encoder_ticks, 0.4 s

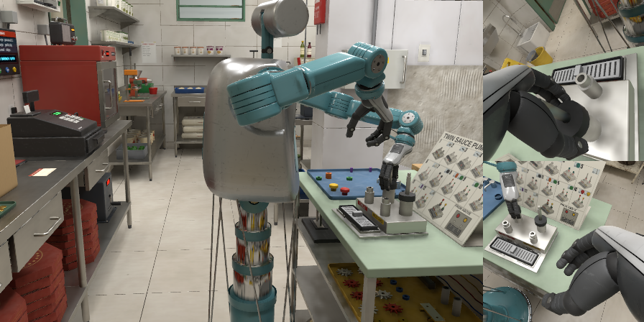R joints 96 107 -73 134 -63 77 -145, 259 -324 334, -35 43 -83, 94 13 -33, 40, tips 15 19 125, 21 74 125, 4 74 125. L joints 75 6 -82 55 107 -82 -87, 459 -3 115, 1 4 -100, 65 76 4, 55, tips 15 -11 125, 24 -81 125, 6 -82 125. Torso joints 402. Base. Camera -53 -1414 529, 1 97 -23, 100 -1 0
3144,3268,1217,3573,1335,2927,395,40,15,19,125,21,74,125,4,74,125,2904,2120,1115,2668,3265,1116,1057,55,15,-11,125,24,-81,125,6,-82,125,402,0,0,2048

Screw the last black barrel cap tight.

3144,3267,1219,3573,1336,2928,396,40,15,19,125,21,74,125,4,74,124,2892,2307,1067,3022,3057,1447,1713,55,15,-12,125,24,-82,125,6,-81,125,402,0,0,2048
